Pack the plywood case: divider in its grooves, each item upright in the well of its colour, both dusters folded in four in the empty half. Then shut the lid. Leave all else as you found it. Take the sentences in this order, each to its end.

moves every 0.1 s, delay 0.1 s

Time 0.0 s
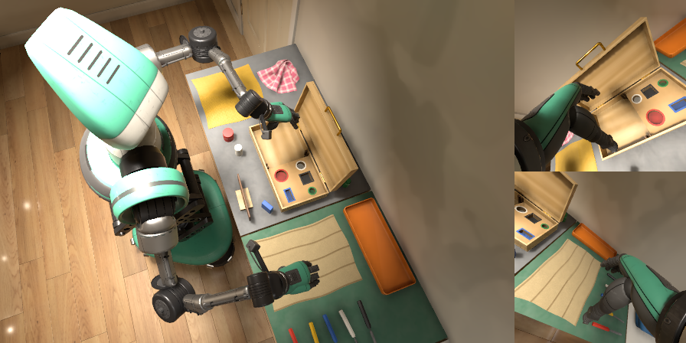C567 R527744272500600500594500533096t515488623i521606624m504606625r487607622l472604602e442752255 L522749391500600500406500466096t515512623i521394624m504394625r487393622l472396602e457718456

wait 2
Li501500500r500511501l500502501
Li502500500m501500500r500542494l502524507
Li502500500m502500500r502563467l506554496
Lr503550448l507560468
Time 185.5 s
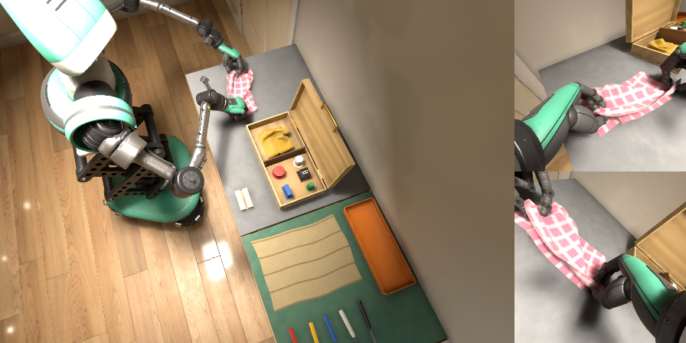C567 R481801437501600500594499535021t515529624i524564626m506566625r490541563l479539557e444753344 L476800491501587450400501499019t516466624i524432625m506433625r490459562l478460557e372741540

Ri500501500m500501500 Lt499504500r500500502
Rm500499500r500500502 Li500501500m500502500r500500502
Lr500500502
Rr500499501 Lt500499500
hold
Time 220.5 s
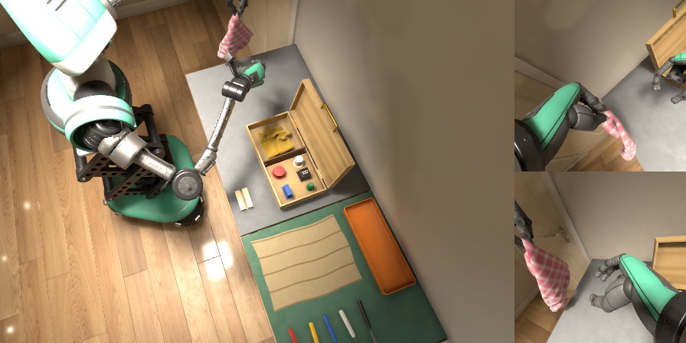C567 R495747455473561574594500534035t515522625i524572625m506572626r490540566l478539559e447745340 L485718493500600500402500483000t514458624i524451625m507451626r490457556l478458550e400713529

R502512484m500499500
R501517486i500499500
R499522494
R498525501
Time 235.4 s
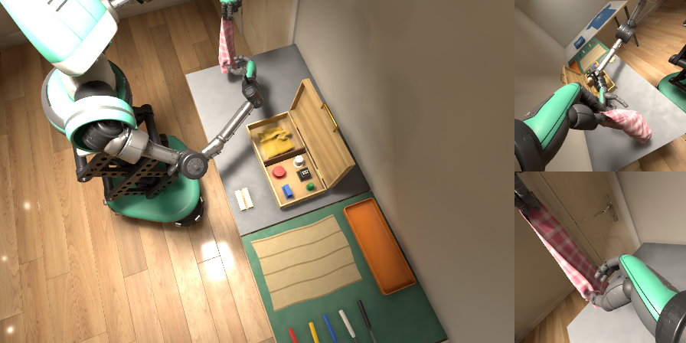C567 R480767475428537559563499578030t515524625i524570625m506570625r490540566l478539559e445760364 L475718489500600500474500597000t514456624i524451625m507450627r490457556l478458550e405716524

R488503510
R493501506
hold
hold
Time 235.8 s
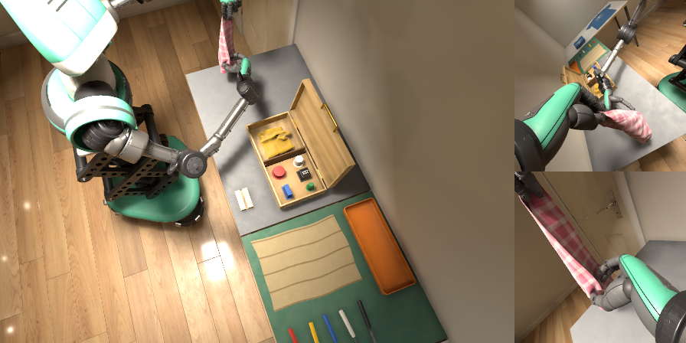C567 R475769479428537559563499577030t515524625i524570625m506570625r490540566l478539559e444761366 L475718489500600500474500597000t514456624i524451625m507450627r490457556l478458550e405716524

R500500500t500503500i500497500m500497500
Rt500506500i500495500m500495500
Ri500495500m500495500
Rt499505500i500495500m500495500
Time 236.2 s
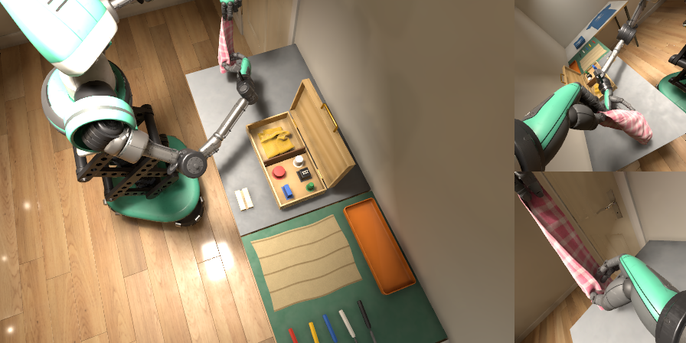C567 R475769479428537559563499577025t516527625i524567625m506567626r490540566l478539559e444761366 L475718489500600500474500597000t514456624i524451625m507450627r490457556l478458550e405716524

Rt499505500i500495500m500495500
Rt500505500i500495500m500494500
Rt500505500i500495500m500494500
Rt500505500i500495500m500494500
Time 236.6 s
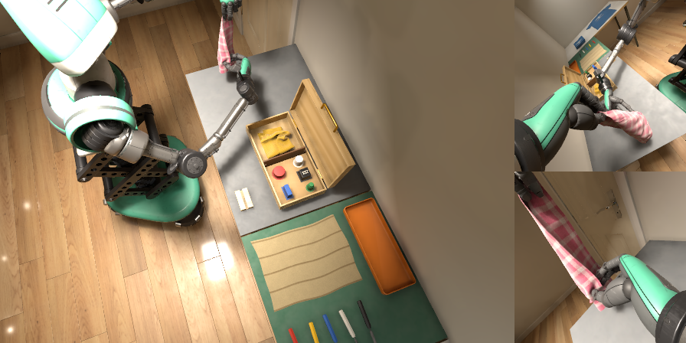C567 R475769479428537559563499577012t515533625i524561625m506560626r490540566l478539559e444761366 L475718489500600500474500597000t514456624i524451625m507450627r490457556l478458550e405716524

Rt500505500i500495500m500494500
Rt500506500i500494500m500494500
Rt500506500i500494500m500494500
Rt500507499i500494499m500494499
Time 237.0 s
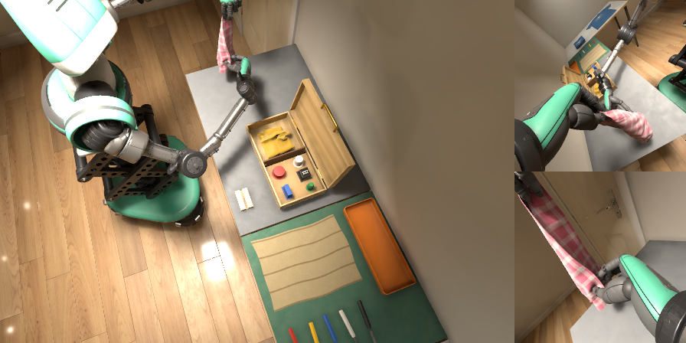C567 R475769479428537559563499577000t515539625i524555626m506553626r490540566l478539559e444761366 L475718489500600500474500597000t514456624i524451625m507450627r490457556l478458550e405716524

Rt500507499i500494499
Rt501510497i498495498m500494497
Rt502523490i496489496m499488493r500500498l501500498
Rt504535482i494484493m497482489r500500497
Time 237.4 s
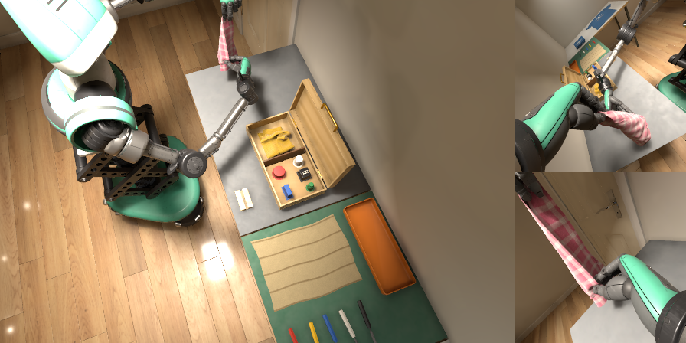C567 R475769479428537559563499577000t515540626i525551626m507551627r490540566l478539559e444761366 L475718489500600500474500597000t514456624i524451625m507450627r490457556l478458550e405716524

Rt504538479i494482491m496481488r500500497l501500497
Rt504538481r500500497
Ri493484492m496481488r500500497l500500498
Rr500500497l500500498
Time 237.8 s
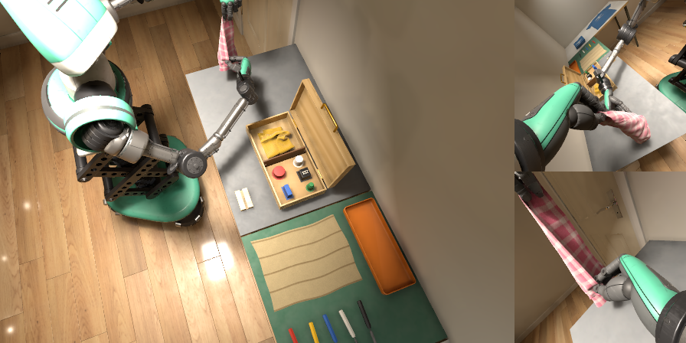C567 R475769479428537559563499578000t515543624i525549625m506550626r490540563l479539556e444761366 L475718489500600500474500597000t514456624i524451625m507450627r490457556l478458550e405716524

Rr500500497l500501498
Ri494481491m497480488r500501497l500501498
Rl500501498
Rr500501498l500501498
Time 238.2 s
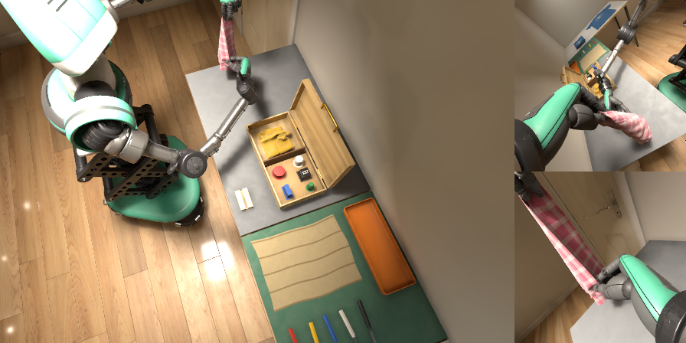C567 R475769479428537559563499577000t515544625i524550626m507551627r490540559l479540553e444761366 L475718489500600500474500597000t514456624i524451625m507450627r490457556l478458550e405716524

Rr500501498
Rt504535481l500501499
Rr499501499
Rr499501499
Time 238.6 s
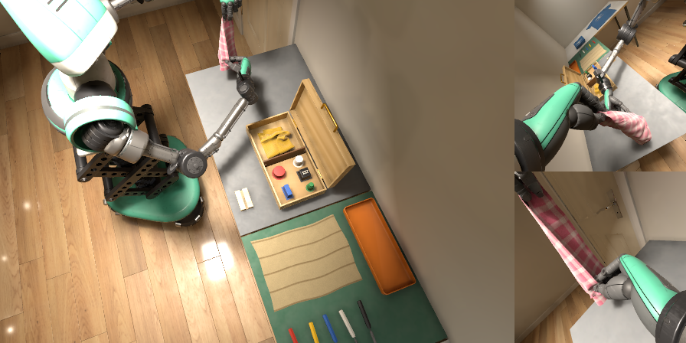C567 R475769479428537559563499577000t515544625i525550626m507550627r490542557l478542551e444761366 L475718489500600500474500597000t514456624i524451625m507450627r490457556l478458550e405716524

Rr500501499
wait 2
R502497498498501499500 L501499502499496500500
R507494494496502497500 L503498504499488500500e493499507
R511491491494502495500 L504497507499484500500
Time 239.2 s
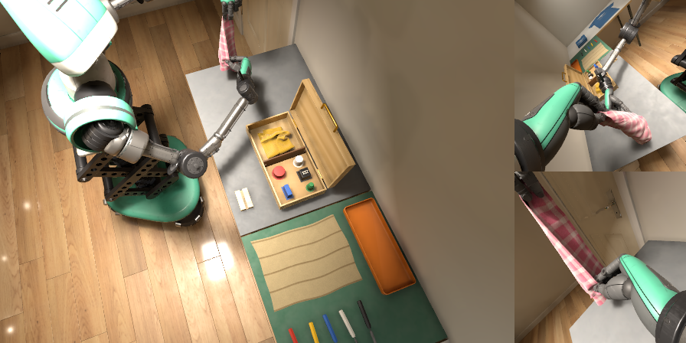C567 R476768478429539559564499577000t515544625i525550626m507550627r490543556l478542551e445761365 L476718490500600500469500595000t514456624i524451625m507450627r490457556l478458550e404716524

R513488489492503493500 L505497508499483501500
R515487488491504492500 L507498508498482501500
R517486487490504491500 L508499509498482500500
R518485486489504491500 L509500510499482500500
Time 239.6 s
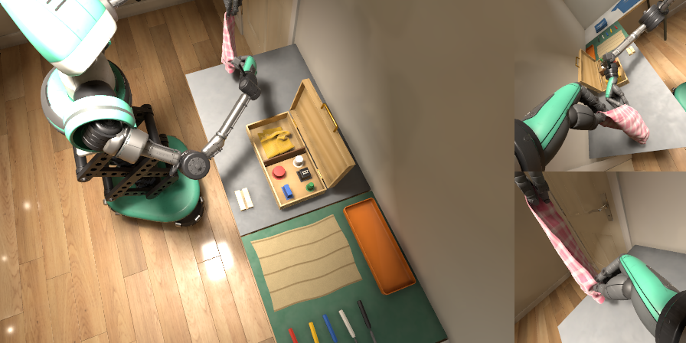C567 R482764473437553557568502574000t516544625i525550626m507551627r490543556l478542551e448754361 L478717493499600498445502583000t514456624i524451625m507450627r490457556l478458550e401716528

R518483486488504490500 L509501510499483501500
R519482486487505489500 L509503510499483501500
R520482486487505489500 L510505509499482500500
R520482487487505489500 L511508509499482500500
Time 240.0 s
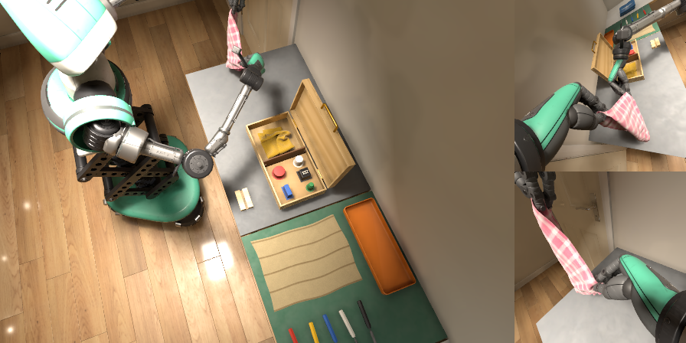C567 R491757467450571549573504568000t516544625i525551626m507551627r490543556l478542551e453745358 L483718498499600496425502566000t515456624i524451625m507451627r490457556l478458550e399717529

R520482488487505489500 L511510509499483501500
R520483489487505489500 L511511508499483501500
R519484489487505489500 L512512507499482500500e496502504
R518484490487505489500e507476505 L512514506499482500500
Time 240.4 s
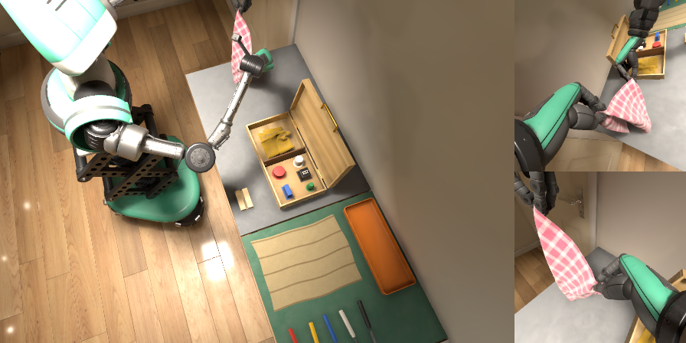C567 R501750461466587537578505562000t516544625i525551626m507551627r490543556l478542551e457735359 L488723501499600494410502544000t515456624i524450625m506451626r490457556l478458550e398718531

R517485492487505489500e506476506 L511515505499483500500
R516485493488505489500 L511515504499483500500
R515487494489504490500 L510516504499482501500
R514488495490504491500 L510515502499482501500
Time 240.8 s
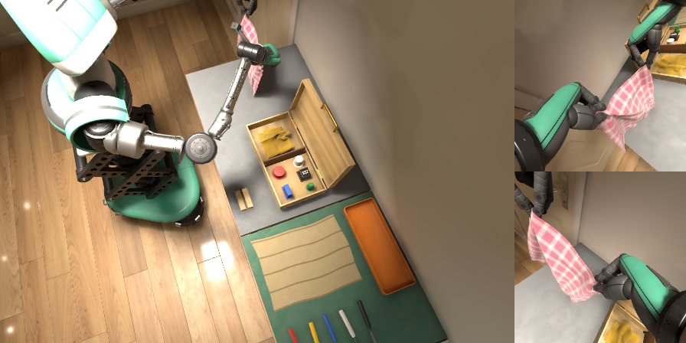C567 R509744457483596521583503555000t516545625i525551626m507551627r490543556l478542551e460725362 L493730504500600492402502518000t515456624i524450625m506452626r490457556l478458550e397720532

R512490496491504492500 L509515501499482500500
R510492497492503493500 L508514500499483500500
R509493498493502494500 L507512500499483501500
R506495499495502496500 L505508500499487501500
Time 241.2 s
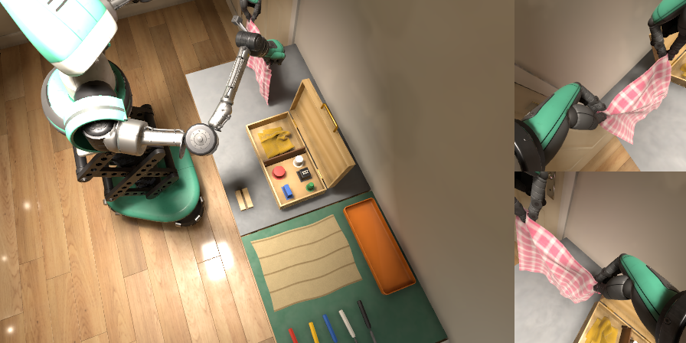C567 R515740455494599509586500551000t516545625i525551626m507551627r490543556l478542551e461719366 L497736504502599490400501491000t515455624i524450625m506452626r490457556l478458550e397722531

L502503500500494500500
R500499500 L500500500
hold
R499499500
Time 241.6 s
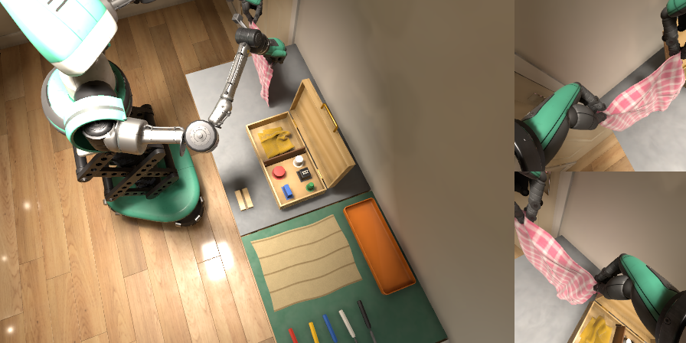C567 R516739454497600506587500550000t516545625i525551626m507551627r490543556l478542551e461718367 L498738504502599490402500483000t515455624i524450626m506452626r490457556l478458550e398723530

hold
hold
hold
hold
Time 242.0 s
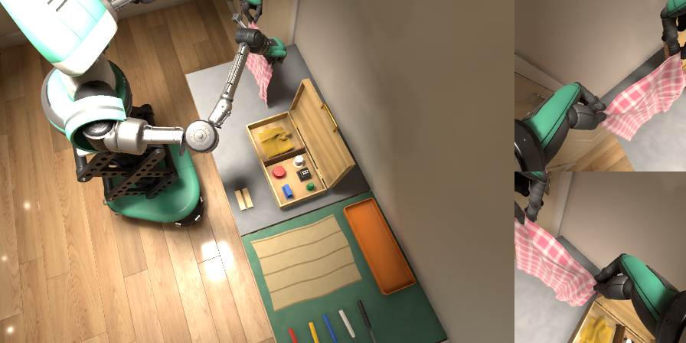C567 R516739454497600506587500550000t516545625i525551626m507551627r490543556l478542551e461718367 L498738504502599490401500483000t515455624i524450626m506452626r490457556l478458550e398723530

hold
hold
hold
hold
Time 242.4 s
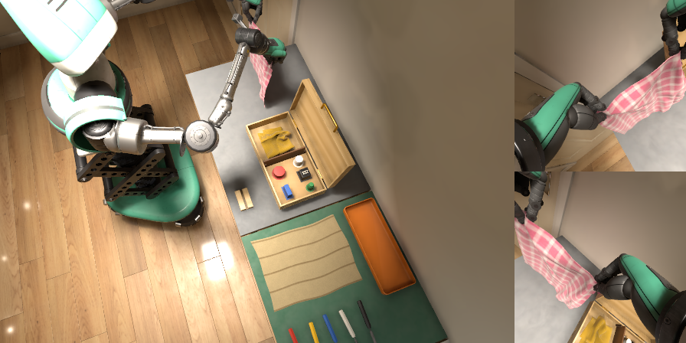C567 R516739454497600506587500550000t516545625i525551626m507551627r490543556l478542551e461718367 L498738504502599490401500483000t515455624i524450626m506452626r490457556l478458550e398723530

hold
hold
hold
hold
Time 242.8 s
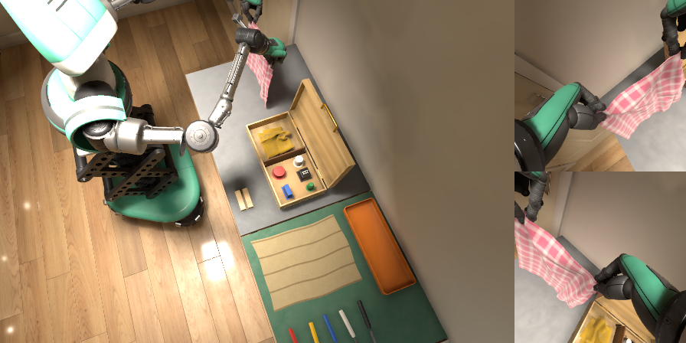C567 R516739454497600506587500550000t516545624i525551626m507551627r490543556l478542551e461718367 L498738504502599490401500483000t515455624i524450626m506452626r490457556l478458550e398723530

hold
hold
hold
hold
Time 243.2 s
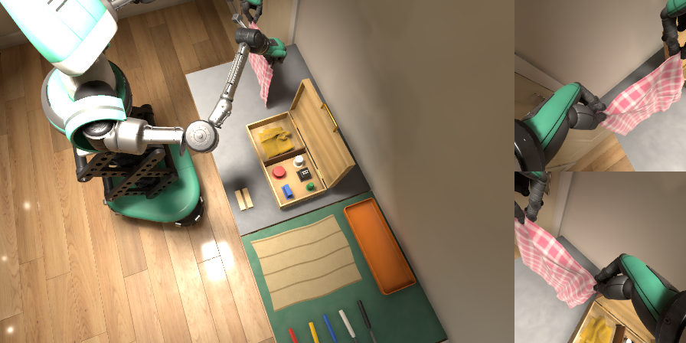C567 R516739454497600506587500550000t516545624i525551626m507551627r490543556l478542551e461718367 L498738504502599490401500483000t515455624i524450626m506452626r490457556l478458550e398723530

hold
hold
hold
hold
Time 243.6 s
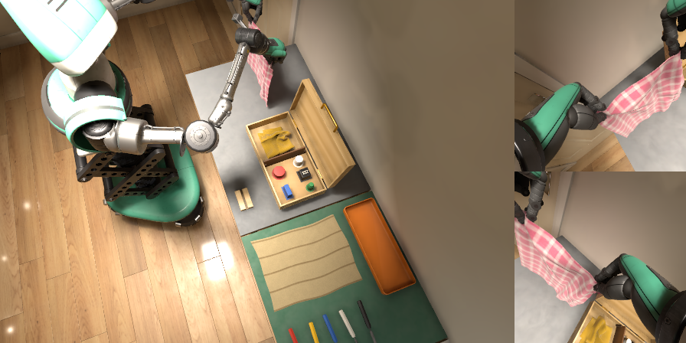C567 R516739454497600506587500550000t516545625i525551626m507551627r490543556l478542551e461718367 L498738504502599490401500483000t515455624i524450626m506452626r490457556l478458550e398723530

hold
hold
R494503497 L492508497
R488508494 L483516494
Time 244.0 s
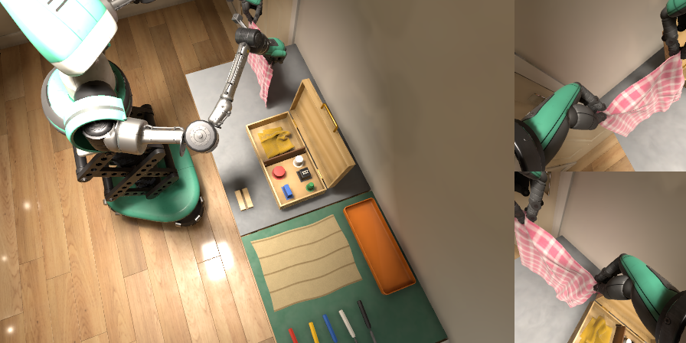C567 R516739454497600506587500550000t516545624i525551626m507551627r490543556l478542551e461718367 L498738504502599490401500483000t515455624i524450626m506452626r490457556l478458550e398723530

R479513491 L476520492
R472516489 L473520491
R468516487 L470519489e477508514
R467515486500500500500 L468517488
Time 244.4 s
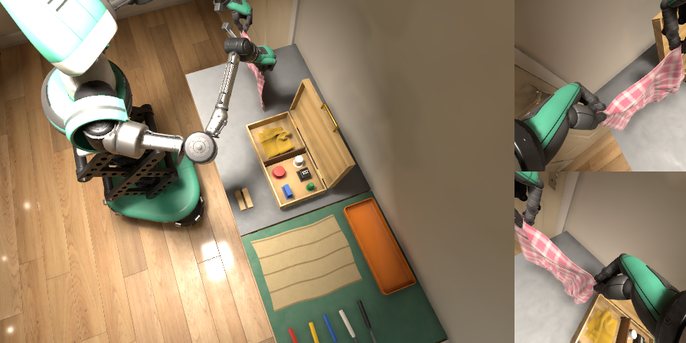C567 R506746450497600506587500550000t516545625i525551626m507551627r490543556l478542551e460722360 L487747500503600490402501483000t515455624i524450626m506452626r490457556l478458550e391728535

R466517486e493506476 L467517488
R467518487 L468518489
R469521488 L469521489
R471526489 L471525489
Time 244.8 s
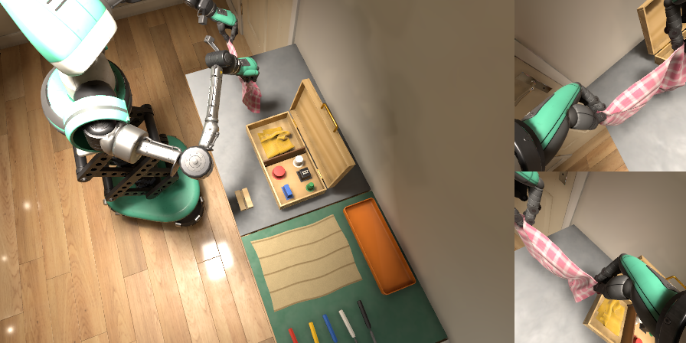C567 R491753445497600506587499550000t516545625i525551626m507551627r490543556l478542551e457725349 L473755495503600490402501483000t515455624i524450626m506452626r490457556l478458550e380731540

R473528490 L474527490
R474529491 L475529491
R475529491500500500500 L475529491
R476528491 L475528491
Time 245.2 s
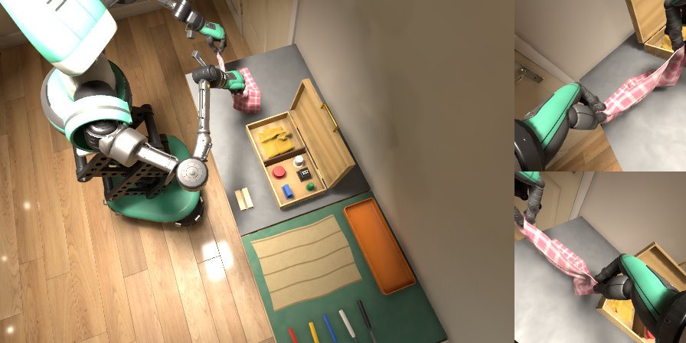C567 R479766441497600506587500550000t516545625i525551626m507551627r490543556l478542551e453731342 L461767491502600490402501483000t515455624i524450626m506452626r490457556l478458550e370734543

R476527491 L476526492
R478527491e492508489 L479526493499500501500
R487525495e495506493 L488525495
R499523500e497506499 L499521499
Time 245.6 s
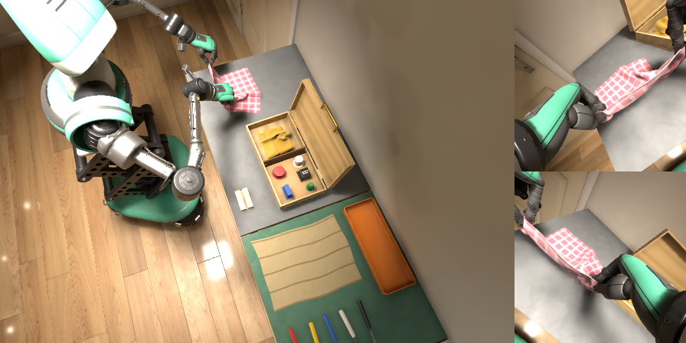C567 R469778437497600506587500550000t516545625i525551626m507551627r490543556l478542551e449735337 L452779488502599490402500483000t515455624i524450626m506452626r490457556l478458550e362737544

R516513506e502504506 L512512504
R527502511e506501511 L522502508
R530498511e507499513 L524498509
R527497510 L520496507
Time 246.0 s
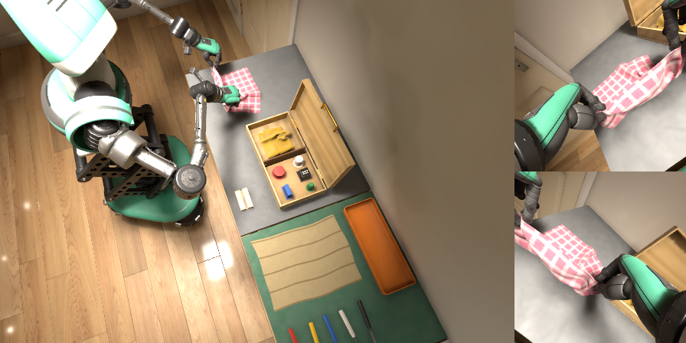C567 R476783440497600506586500550000t516545625i525551626m507551627r490543556l478542551e450737339 L458783490501599490401500483000t515455624i524450626m506452626r490457556l478458550e364739543

R515497506 L510498504
R504498502
hold
hold
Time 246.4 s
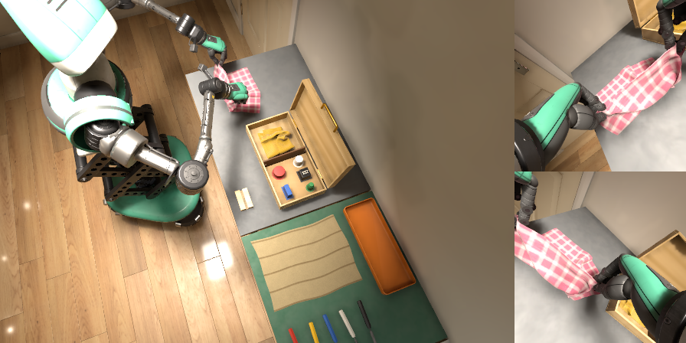C567 R482782442497600506586500550000t516545625i525551626m507551627r490543556l478542551e452736342 L462783491501599490401500483000t515455624i524450626m506452626r490457556l478458550e367740542

hold
hold
L500499500
hold
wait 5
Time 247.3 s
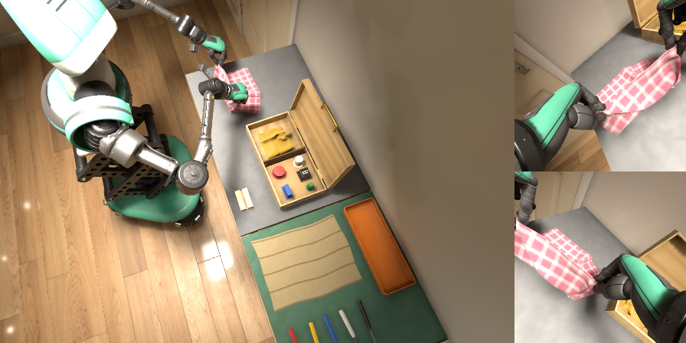C567 R482782442497600506587500550000t516545625i525551626m507551627r490543556l478542551e451736342 L462783491502599490402500483000t515455624i524450626m506452626r490457556l478458550e367740542

hold
hold
L500500500
hold
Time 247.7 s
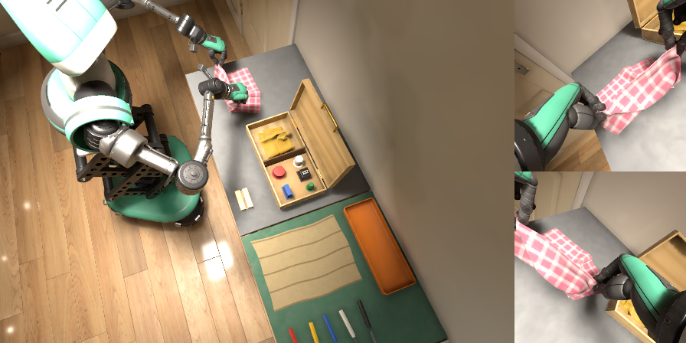C567 R482782442497600506587500550000t516545625i525551626m507551627r490543556l478542551e451736342 L462783491502599490402500483000t515455624i524450626m506452626r490457556l478458550e367740542

hold
hold
hold
hold
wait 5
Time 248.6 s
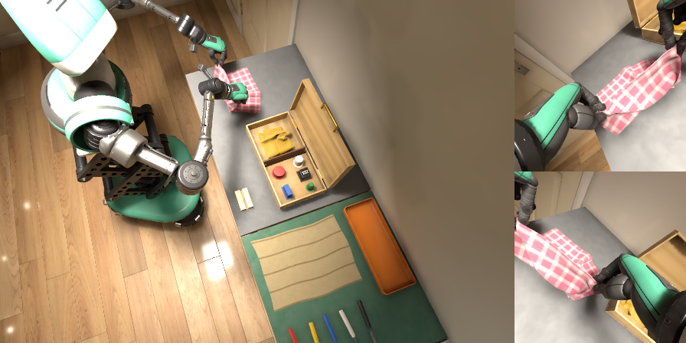C567 R482782442497600506587500550000t516545625i525551626m507551627r490543556l478542551e451736342 L462783491502599490402500483000t515455624i524450626m506452626r490457556l478458550e367740542

hold
hold
hold
hold
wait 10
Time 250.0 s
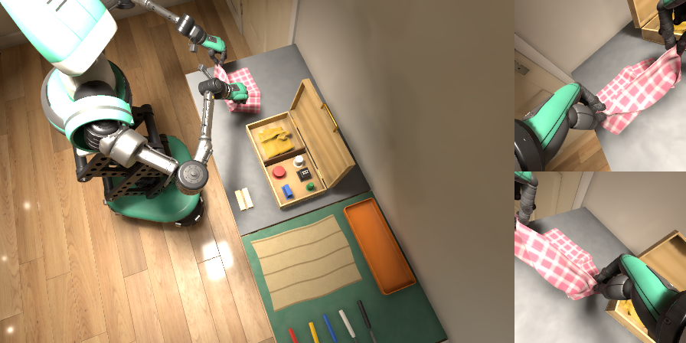C567 R482782442497600506587500550000t516545624i525551626m507551627r490543556l478542551e451736342 L462783491502599490402500483000t515455624i524450626m506452626r490457556l478458550e367740542

hold
hold
hold
hold
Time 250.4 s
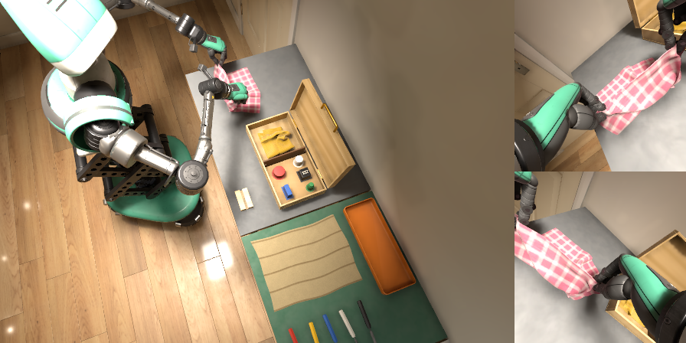C567 R482782442497600506587500550000t516545624i525551626m507551627r490543556l478542551e451736342 L462783491502599490402500483000t515455624i524450626m506452626r490457556l478458550e367740542

hold
hold
hold
hold
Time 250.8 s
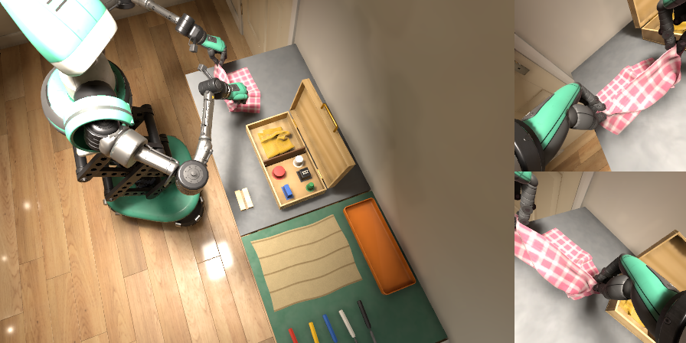C567 R482782442497600506587500550000t516545624i525551626m507551627r490543556l478542551e451736342 L462783491502599490402500483000t515455624i524450626m506452626r490457556l478458550e367740542

hold
hold
hold
hold
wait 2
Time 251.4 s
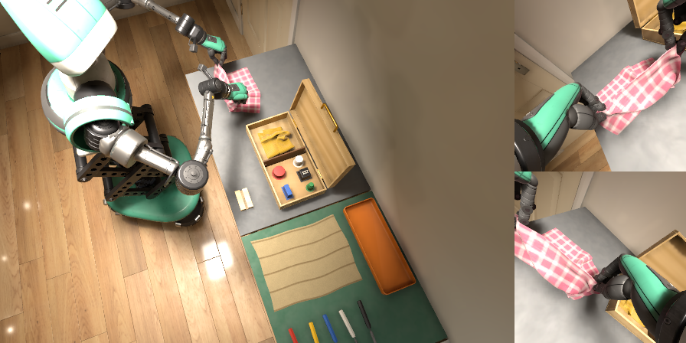C567 R482782442497600506587500550000t516545624i525551626m507551627r490543556l478542551e451736342 L462783491502599490402500483000t515455624i524450626m506452626r490457556l478458550e367740542

hold
hold
hold
hold
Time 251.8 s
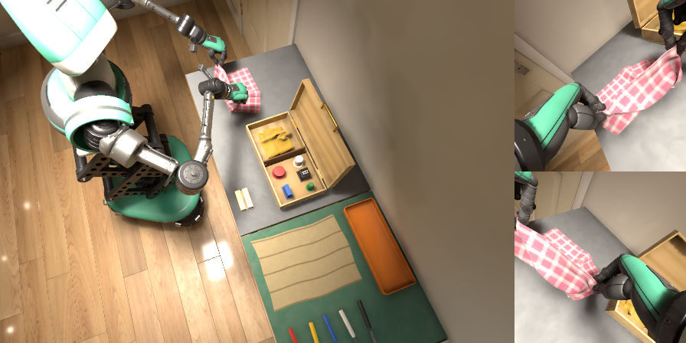C567 R482782442497600506587500550000t516545624i525551626m507551627r490543556l478542551e451736342 L462783491502599490402500483000t515455624i524450626m506452626r490457556l478458550e367740542

hold
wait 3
R510504504500502500500 L512503504500501499500
R520508508500503500500 L525506508500503499500
R525511510500503500500 L532509511500504500500e520502493
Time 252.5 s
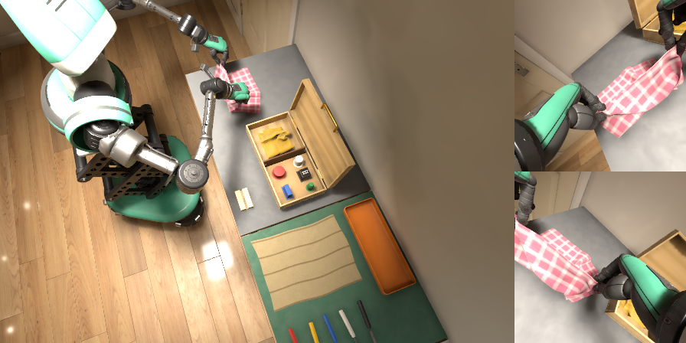C567 R485783443497600506587500548000t516545624i525551626m507551627r490543556l478542551e452737343 L465784492502599490401501484000t515455624i524450626m506452626r490457556l478458550e368740541

R527512510500504500500 L534509512500504500500
R527511510500504500500 L534508512501504500500
R526511510501504500500 L533509511501503500500
R523513509501504500500 L529511509500503499500
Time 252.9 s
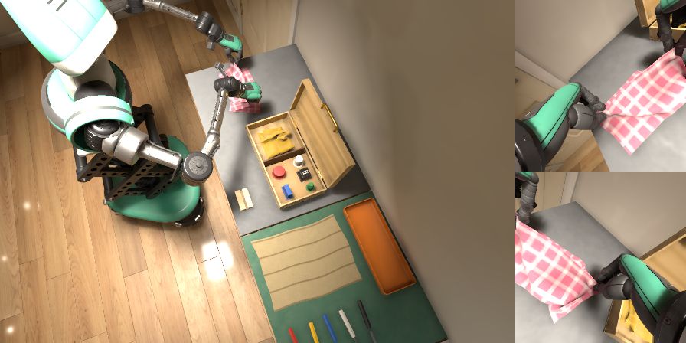C567 R497788447497600506590500544000t516545624i525551626m507551627r490543556l478542551e454739350 L480788497500599490400499490000t515455624i524450625m506452626r490457556l478458550e377742538

R519517508500503499500 L522514508500503499500
R510518505500502499500e501503509 L512516505
R502517501 L502517501
R498516499 L497517499
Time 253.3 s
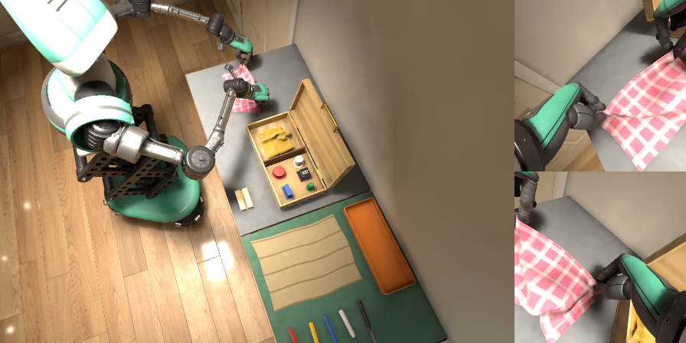C567 R504796450497600506592500540000t516545625i525551626m506551627r490543556l478542551e455741357 L488794500500599490400500493000t515455624i524450625m506452626r490457556l478458550e384744533

R497515499t503534482i493481491 L497515499t504469483i494518492m497517489
R498509500t502522489i496490495m499489491r500499502l500499501 L499509499t503480490i497509496m499508494r500501502l500501501
Rt500498497i499507500m500506496r500498506l500499502 Lt500504499i500494500m500491498r500501504l501501503
Rt499480500i499517500m499516499l501498507 L499500500t499520501i499481500m500481499r500504507l501502507
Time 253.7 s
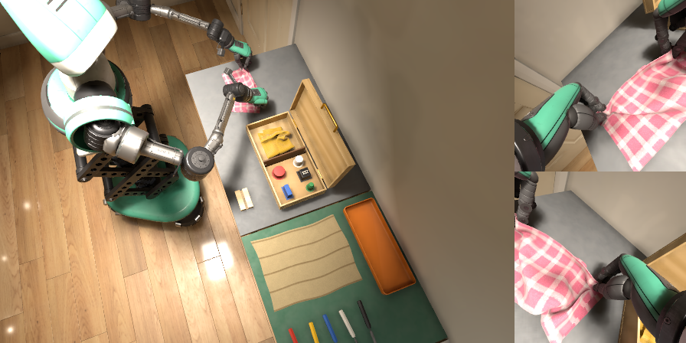C567 R503801449497600506592500540000t517545624i525553626m509552627r490542557l478541552e454744357 L487800500501599490400500493000t516455623i525450626m507451626r490457557l478459551e383746533

Rt497476501i499517500m498517499 Lt499524502i500483500m500479500r500502508l501501505
Rt498479501i499513499m498515500r500500502 Lt499521501i499484499m499484500
Rt499492500i499505499m499506500r500500502l500499502 Lt500507500i499493500m500494500l500500502
Rt500499500r500500502l500500502 Li499498500m500499500
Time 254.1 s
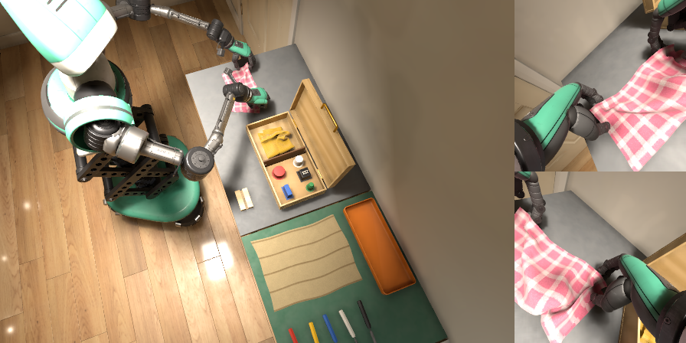C567 R503801449498600506592500540033t515523624i524571626m506570625r490541562l479540558e454744357 L487799500501599490400500493034t515478624i524430625m506429625r490460565l479460557e383746533

Ri500499500r500500502 Li500501500r500500501l500500502
Rr500500502 Lt500499500
Rr500500502
Ll500501501
R501499500t500499500i500501500 L501499500t500501500i500499500m500499500
R505498501 L506498501
R510494502t500497500i500503500m500503500 L510495502t500503500i500497500m500497500
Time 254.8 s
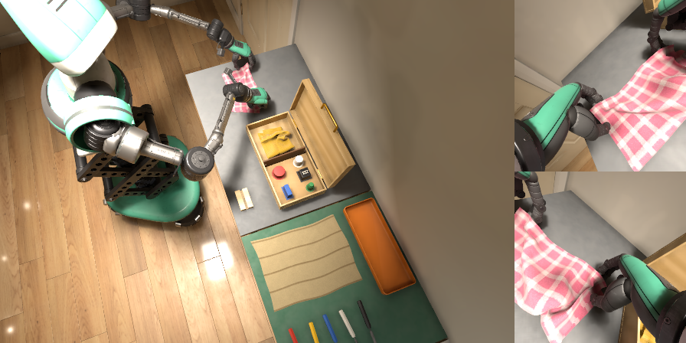C567 R503801449498600506592500540033t515523624i524570625m506571625r490540566l479540560e454744357 L487799500501599490400500493033t515477624i524430625m506429625r490460566l478461560e383746533

R511485503t500495500i500506500m500505500 L511485503t500505500i500495500m500495500
R509476503i500505500m500505500 L510476503e508488501
R506473502 L507472502i500497500
R504476501 L504476501
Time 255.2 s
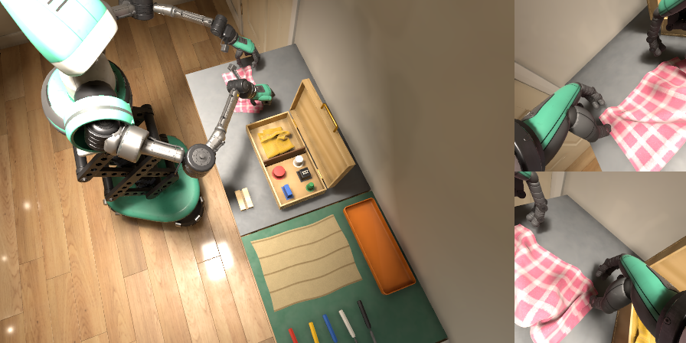C567 R507795451498600506592500540042t515519624i524576625m506575625r490540566l479540560e455741359 L492794501501599490400500493042t515482624i524425625m507425625r490460566l478461560e386744532

R502485500 L502486500
hold
L500499500
hold
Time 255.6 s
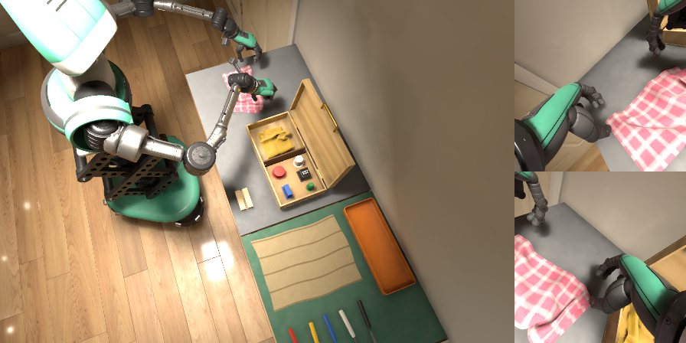C567 R508789451498600506592500540044t515518624i524576625m506576625r490540566l479540560e456739359 L493787501501599490400500493044t515483624i524424625m507424625r490460566l478461560e388741532

R498499501 L499498501
R493497509 L493492506
R486495519 L486485513
R481494526500498500500e503498518 L478478520500501500500
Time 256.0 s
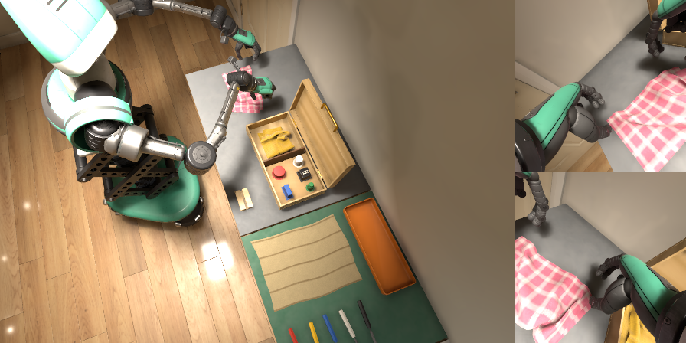C567 R507788453498600507592500540044t515518624i524576625m506576625r490540566l479540560e456739360 L491785503501599490400500493044t515483624i524424625m507424625r490460566l478461560e387741533

R479494529500496500500e503497519 L472475524
R480495528499492499500 L468474525500503500500
R480498527499487499500 L465477523501506500500
R483499524500484499500 L463480520502508500500
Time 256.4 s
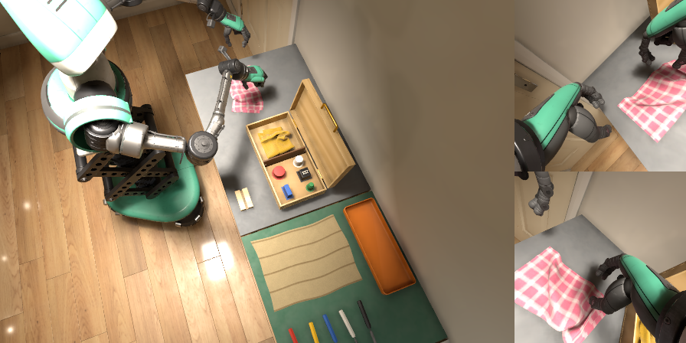C567 R498786466498600505588499548044t515518624i524576625m506576625r490540566l479540560e457738368 L479774513501600491400501497044t515483624i524424625m507424625r490460566l478461560e375736541

R486500520500483499500 L460483518503510501500
R488501517500482500500 L458486517503512501500
R490502515500482500500 L457487517503514500500
R491502514500482499500 L456489516503514500500
